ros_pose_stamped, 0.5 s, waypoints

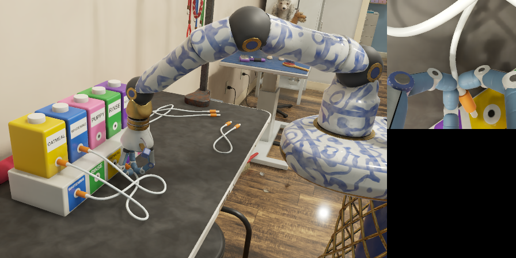R 625 -19 26, 5 -2 -100, 98 -18 5, 2, tips 0 -2 133, 10 11 133, -9 5 129. Base. Camera 529 910 582, -6 -91 -40, -100 4 7
pose: {position: {x: 0.6254, y: -0.0186, z: 0.0263}, orientation: {x: 0.766, y: 0.642, z: 0.014, w: 0.022}}
gripper: {position: 0.0019}
thumb: {thumb_x: 0.0000, thumb_y: -0.0017, thumb_z: 0.1326}
index: {index_x: 0.0104, index_y: 0.0112, index_z: 0.1332}
middle: {middle_x: -0.0088, middle_y: 0.0045, middle_z: 0.1295}
base: {forward: 0.0000, left: 0.0000, turn_left: 0.000}

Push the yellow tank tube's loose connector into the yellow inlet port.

pose: {position: {x: 0.6278, y: -0.0245, z: 0.0205}, orientation: {x: 0.658, y: 0.752, z: 0.021, w: 0.039}}
gripper: {position: 0.0003}
thumb: {thumb_x: 0.0000, thumb_y: 0.0095, thumb_z: 0.1234}
index: {index_x: -0.0067, index_y: -0.0037, index_z: 0.1200}
middle: {middle_x: -0.0008, middle_y: 0.0006, middle_z: 0.1224}
